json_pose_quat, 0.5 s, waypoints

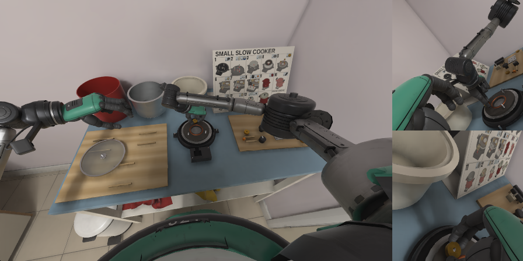R 523 -77 50, 2 0 -100, 43 -90 1, 17, tips 14 31 124, 24 63 126, 5 63 125, -10 42 56, -22 41 51. L 426 175 197, 20 -54 -81, -27 77 -58, 46, tips 15 -16 125, 24 -77 125, 6 -77 125, -10 -40 66, -21 -39 60. Base. Head -9 48. Camera 102 -12 512, 61 -10 -79, -16 -99 1
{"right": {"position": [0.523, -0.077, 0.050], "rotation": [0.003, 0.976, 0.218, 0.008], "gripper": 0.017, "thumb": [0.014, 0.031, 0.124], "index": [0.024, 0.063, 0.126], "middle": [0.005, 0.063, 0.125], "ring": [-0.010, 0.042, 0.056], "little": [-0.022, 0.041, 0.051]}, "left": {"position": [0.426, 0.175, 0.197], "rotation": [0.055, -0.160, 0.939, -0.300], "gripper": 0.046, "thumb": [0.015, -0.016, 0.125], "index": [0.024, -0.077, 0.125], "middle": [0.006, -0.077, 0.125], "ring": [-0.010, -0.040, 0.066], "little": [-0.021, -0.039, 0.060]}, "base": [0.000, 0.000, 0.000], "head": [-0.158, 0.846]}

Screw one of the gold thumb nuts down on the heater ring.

{"right": {"position": [0.521, -0.077, 0.050], "rotation": [0.006, 0.999, 0.044, 0.001], "gripper": 0.003, "thumb": [0.016, 0.042, 0.122], "index": [0.023, 0.058, 0.124], "middle": [0.006, 0.060, 0.124], "ring": [-0.011, 0.042, 0.056], "little": [-0.022, 0.042, 0.050]}, "left": {"middle": [0.006, -0.076, 0.125]}}
